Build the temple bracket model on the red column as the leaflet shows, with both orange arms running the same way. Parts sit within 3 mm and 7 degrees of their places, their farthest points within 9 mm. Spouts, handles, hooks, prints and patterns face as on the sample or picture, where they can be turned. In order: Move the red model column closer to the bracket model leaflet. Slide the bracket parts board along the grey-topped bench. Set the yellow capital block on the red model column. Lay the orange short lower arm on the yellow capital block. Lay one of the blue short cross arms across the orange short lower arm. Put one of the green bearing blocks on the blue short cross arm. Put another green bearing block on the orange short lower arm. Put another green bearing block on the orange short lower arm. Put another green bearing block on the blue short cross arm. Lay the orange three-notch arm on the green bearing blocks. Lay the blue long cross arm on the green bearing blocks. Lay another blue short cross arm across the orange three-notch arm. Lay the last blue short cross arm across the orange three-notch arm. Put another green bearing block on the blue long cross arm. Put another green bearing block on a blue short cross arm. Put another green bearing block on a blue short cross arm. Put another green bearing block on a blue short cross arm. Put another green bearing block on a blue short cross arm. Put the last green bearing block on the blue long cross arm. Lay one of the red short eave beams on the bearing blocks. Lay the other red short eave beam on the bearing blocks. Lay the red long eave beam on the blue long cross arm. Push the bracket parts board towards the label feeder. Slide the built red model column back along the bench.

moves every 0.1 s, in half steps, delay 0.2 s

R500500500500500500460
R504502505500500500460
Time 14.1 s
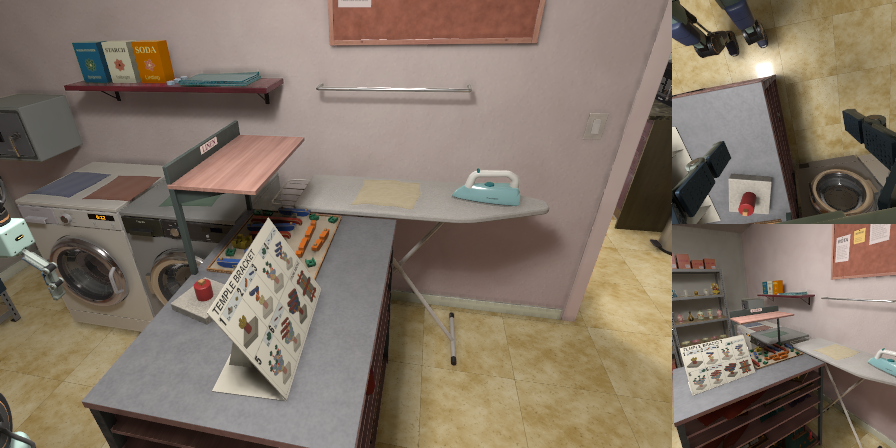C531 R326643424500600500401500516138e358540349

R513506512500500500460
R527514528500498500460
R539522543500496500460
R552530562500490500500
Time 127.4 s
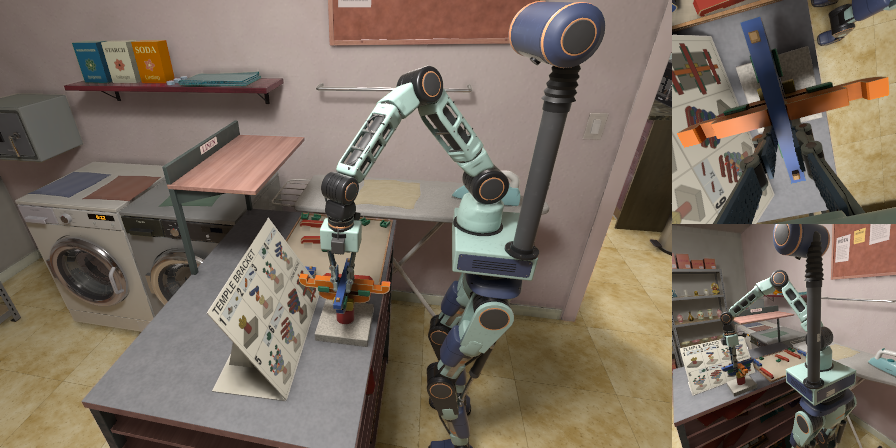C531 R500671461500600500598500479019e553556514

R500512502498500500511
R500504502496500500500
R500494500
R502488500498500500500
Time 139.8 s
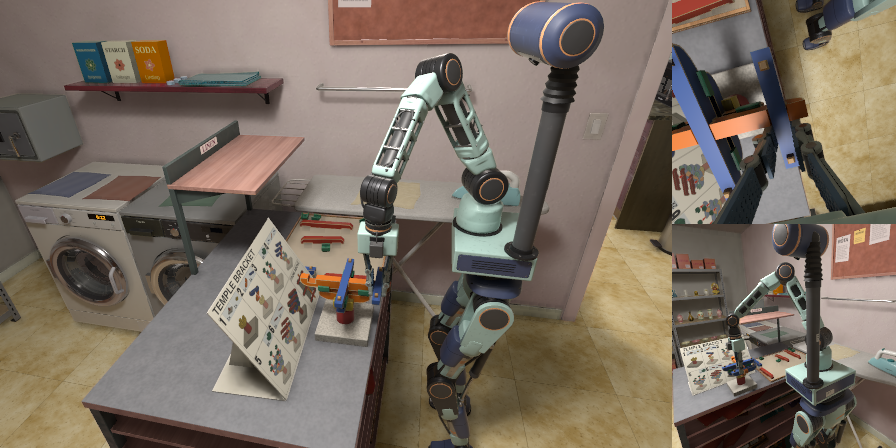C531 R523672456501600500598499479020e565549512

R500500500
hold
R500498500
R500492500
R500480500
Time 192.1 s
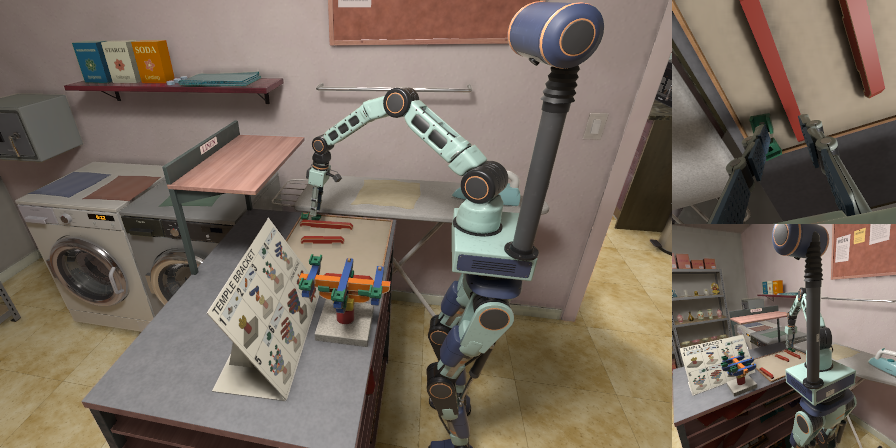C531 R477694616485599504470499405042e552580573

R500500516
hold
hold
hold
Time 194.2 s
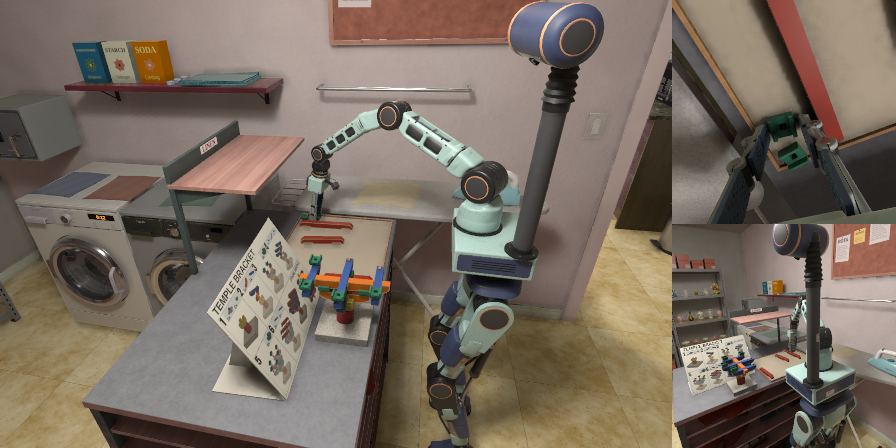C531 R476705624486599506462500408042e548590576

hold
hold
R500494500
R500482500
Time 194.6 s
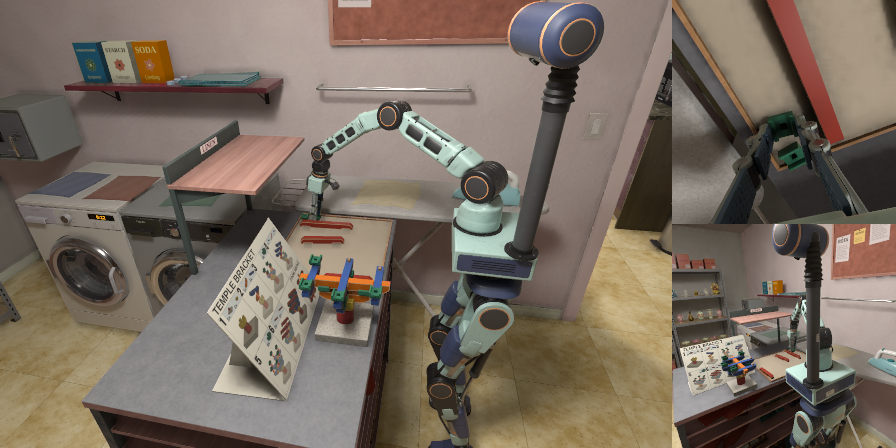C531 R476705624486599506462500408031e548590576

R504462492
R510442476500498500500
R518428450500492498500
R528426418500484496500
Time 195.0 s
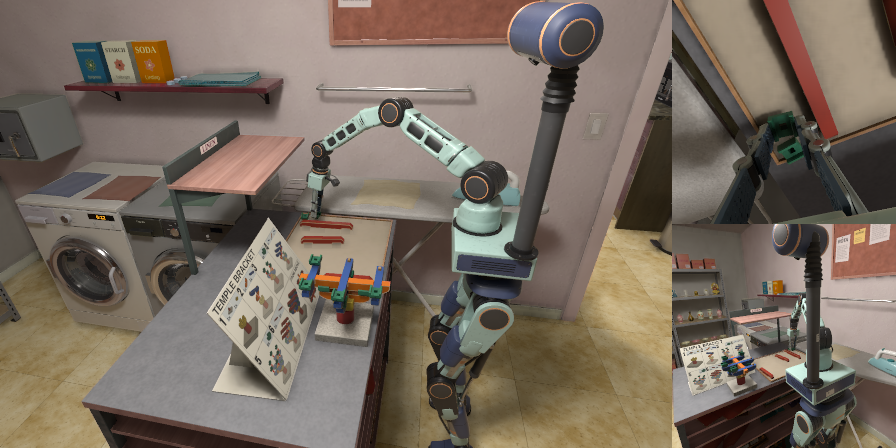C531 R477700622486599506462500408031e549587576

R534434398500476496500
R537440386500468496500
R541448382498460494500
R541454380498456492500
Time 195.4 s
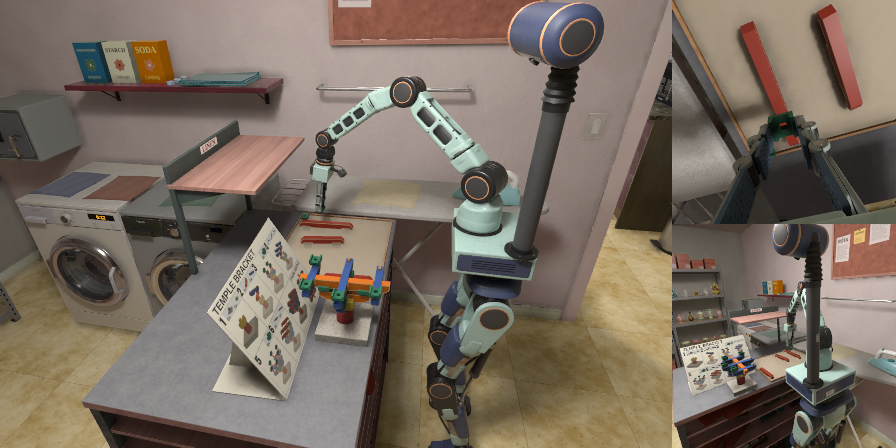C531 R483684604486599505475502403031e556569566

R543458378498454494500
R543460378498454494500
R543462376498454496500
R541464376498452496500
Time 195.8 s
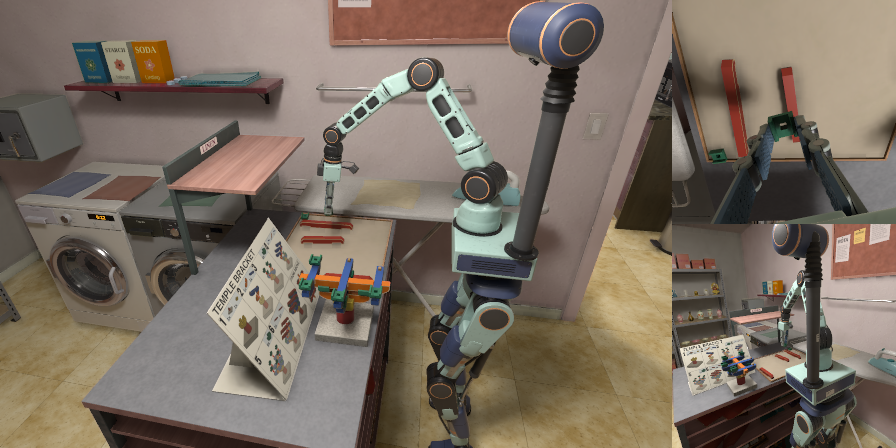C531 R492674578488599501507502400031e566555555

R543466376498452496500
R543468374498454496500
R543472374498454498500
R543474372496454498500
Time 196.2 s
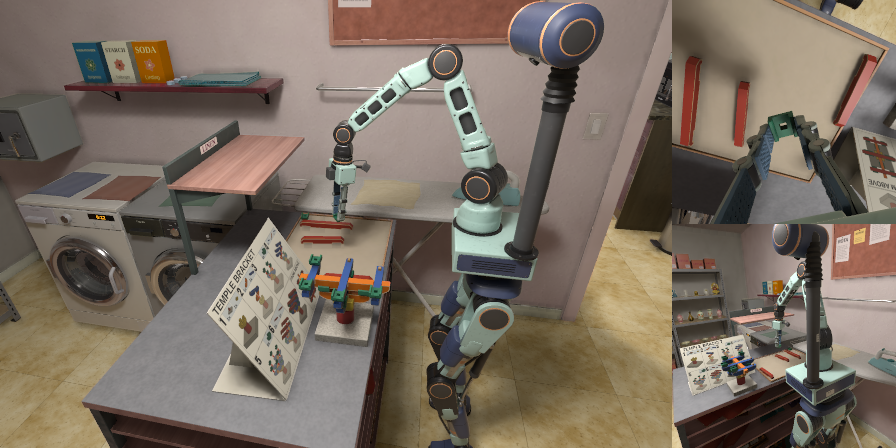C531 R501666552491600497540501409031e577546543

R543476374496454498500
R541480374496454498500
R543482372496454498500
R543486370496454500500
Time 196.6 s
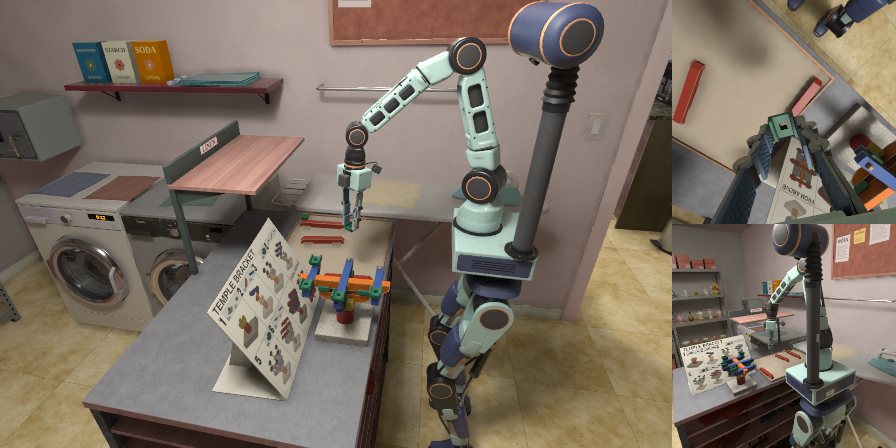C531 R510661525493600493569500427031e586541532

R543490372496454502500
R543496374494456502500
R539500384494458500500
R532502402496464500500
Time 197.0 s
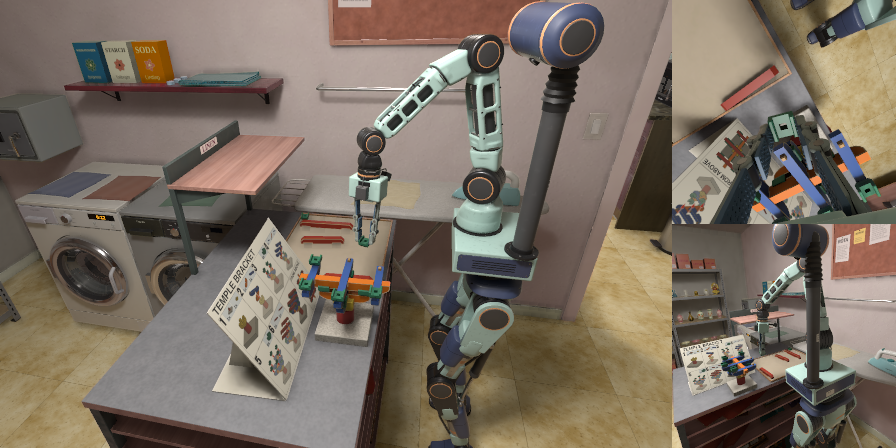C531 R520658497495599490589500455031e593539524

R524504424496474502500
R516504450496484502500e488502504
R510502474496490500500
R502500492
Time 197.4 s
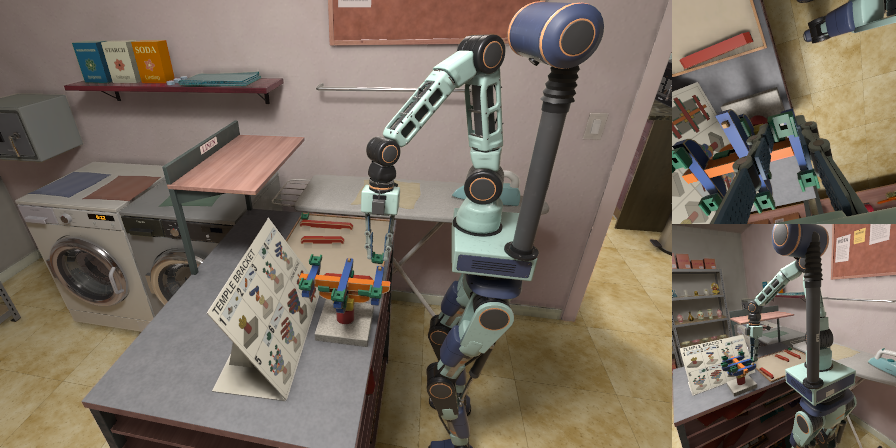C531 R526659478497599487597500476031e593539521

hold
hold
hold
R498508498
R498514498
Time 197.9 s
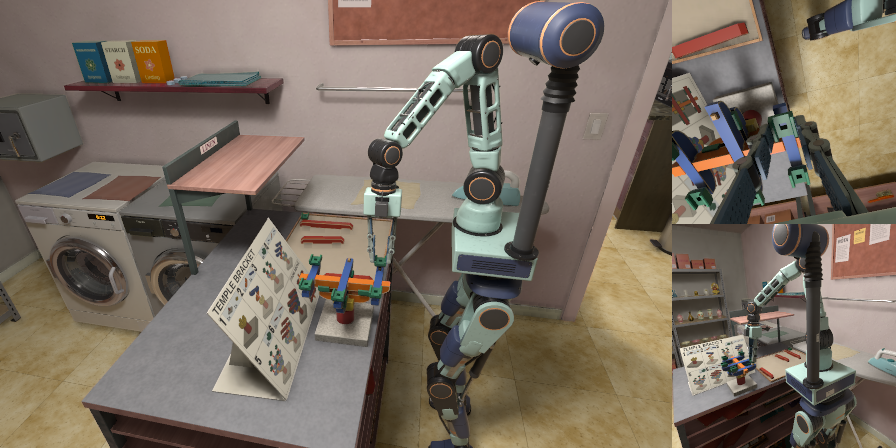C531 R527659476497599485598500479031e591539522

R498516498498502500500
R500514498
R500510500500500500500
R500506500
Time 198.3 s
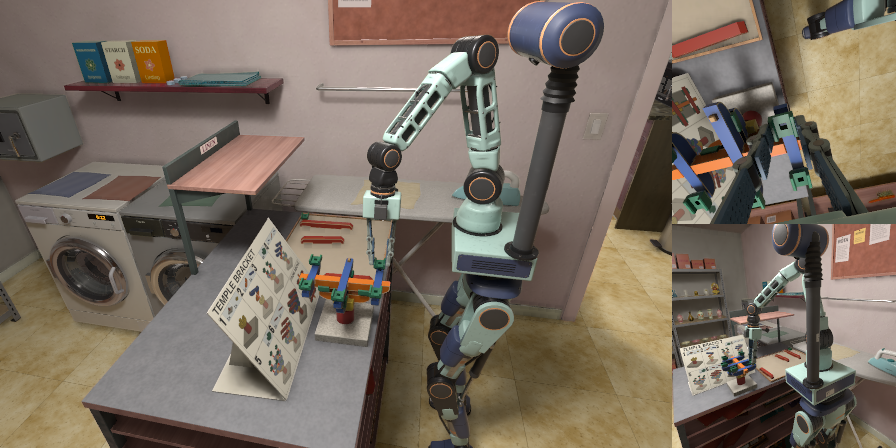C531 R527661476497599485598500479031e589539523

hold
hold
hold
R500500500500500500515
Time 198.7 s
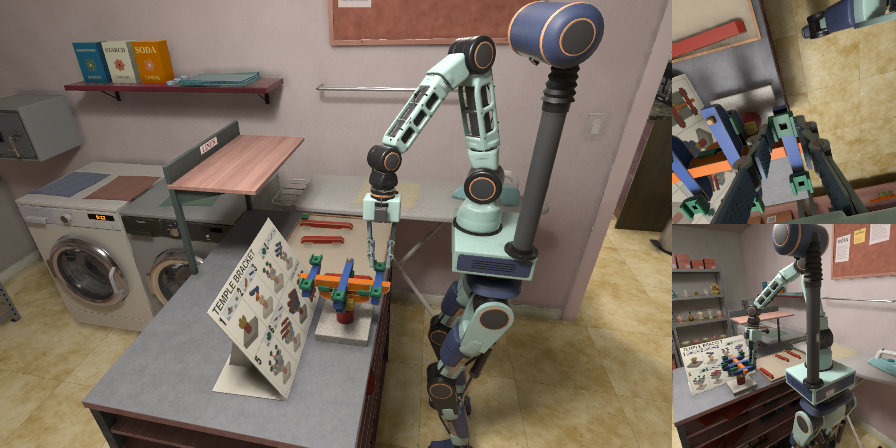C531 R527663476497599485598500479031e588540523

hold
hold
hold
hold
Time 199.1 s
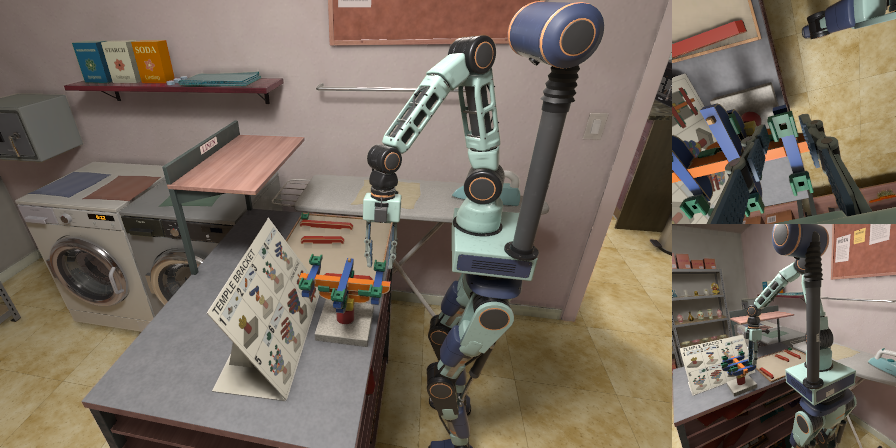C531 R527663475497599485598500479046e588540523

hold
R500492500
R500482500
R498478508
R494480522
R488486548
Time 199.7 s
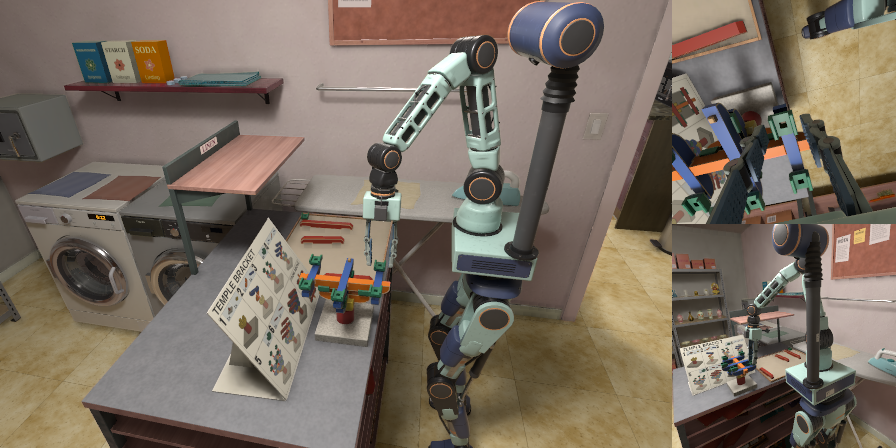C531 R527661476497599485598500479046e589539523

R482492578
R478500604506500498500
R473504620512498500500
R469506626522498498500
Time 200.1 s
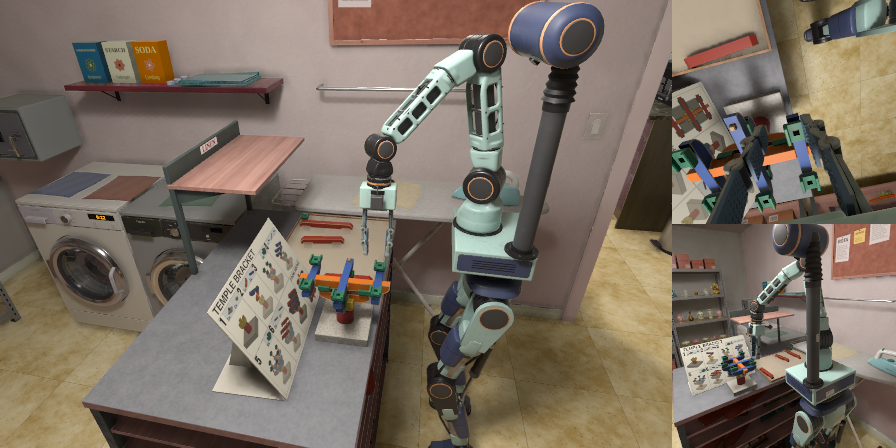C531 R524657486497599485598500479046e594538522

R469508630532498498500
R469512622536496498500
R471514612540496498500
R470514602540496496500
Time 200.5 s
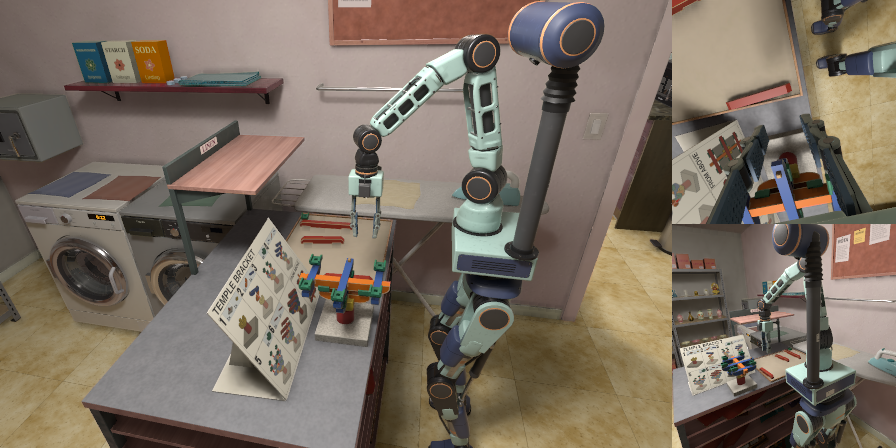C531 R518659513499600499598501480046e591539527

R468516594540496496500
R466518590540496498500
R464520588542496498500
R464522586540496496500
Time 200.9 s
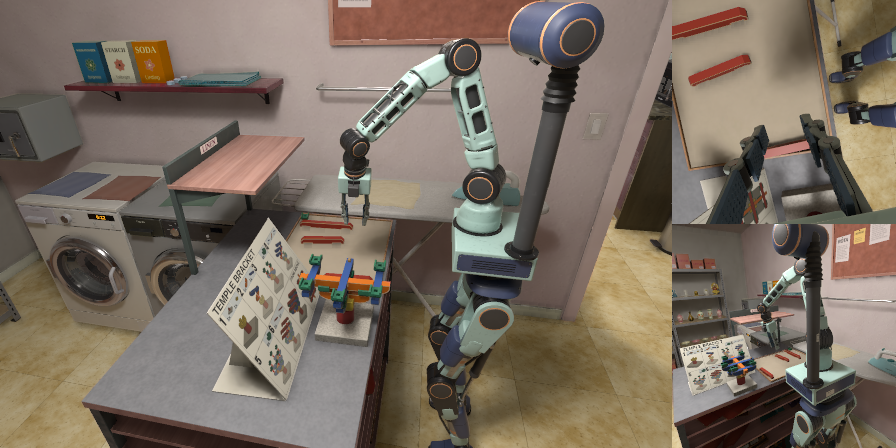C531 R513662533502597523599502484046e580542532

R460526584540496496500
R458530586540496496500
R454534588540494496500
R448540594540494496500e414566512
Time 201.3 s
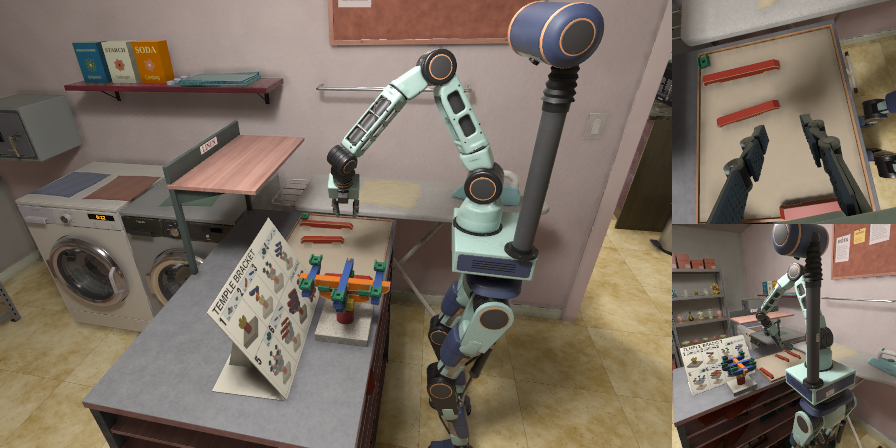C531 R505667555505585552599502488046e566549534

R442548600538496496500
R439552606530498498500
R437552608522496498500
R435550608514496500500
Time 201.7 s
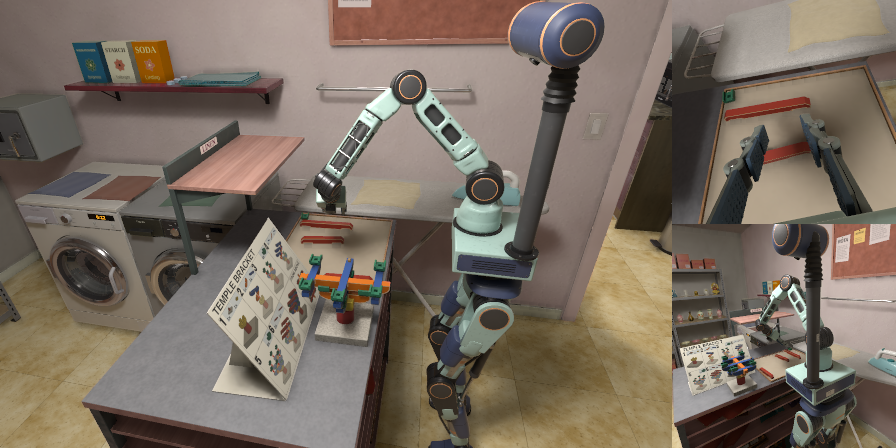C531 R497674573506569572600500491046e548563537

R435550606
R432548604
R431544606
R434538596
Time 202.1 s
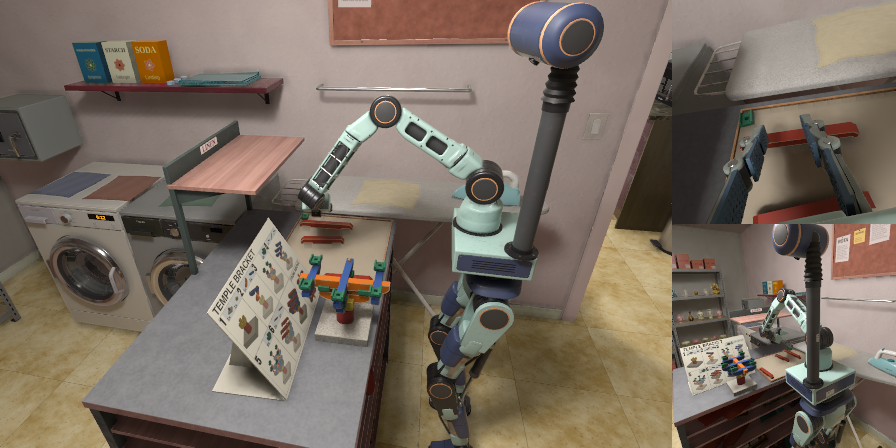C531 R482686599508558581600499491046e536580544

R440530580e482572538
R452520558
R466512536
R478506518
